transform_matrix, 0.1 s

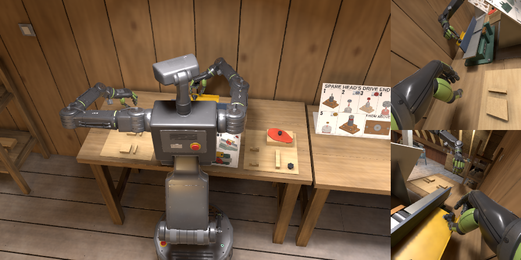R 530 -11 159, -38 26 -89, -8 95 31, 22, tips 15 20 124, 15 72 125, 6 43 74, -10 40 66, -21 39 60. L 402 352 168, 13 -23 -97, -48 84 -26, 24, tips 15 -27 124, 21 -66 126, 5 -66 125, -13 -67 121, -27 -68 110. Base. Camera -1079 -141 1501, 69 6 -72, 5 -100 -3
right matrix: -0.922 -0.079 -0.379 0.530 -0.188 0.947 0.259 -0.011 0.338 0.310 -0.888 0.159; gripper: 0.022; thumb: 0.015 0.020 0.124; index: 0.015 0.072 0.125; middle: 0.006 0.043 0.074; ring: -0.010 0.040 0.066; little: -0.021 0.039 0.060
left matrix: -0.868 -0.480 0.128 0.402 -0.497 0.838 -0.227 0.352 0.002 -0.260 -0.966 0.168; gripper: 0.024; thumb: 0.015 -0.027 0.124; index: 0.021 -0.066 0.126; middle: 0.005 -0.066 0.125; ring: -0.013 -0.067 0.121; little: -0.027 -0.068 0.110
base: 0.000 0.000 0.000

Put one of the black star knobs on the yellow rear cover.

right matrix: -0.922 -0.080 -0.378 0.529 -0.188 0.947 0.259 -0.010 0.338 0.310 -0.889 0.155; thumb: 0.015 0.020 0.125; index: 0.015 0.074 0.125; middle: 0.006 0.044 0.074; ring: -0.010 0.040 0.067
left matrix: -0.868 -0.480 0.128 0.402 -0.497 0.838 -0.226 0.352 0.001 -0.260 -0.966 0.168; middle: 0.004 -0.066 0.125; ring: -0.013 -0.066 0.121; little: -0.027 -0.069 0.110
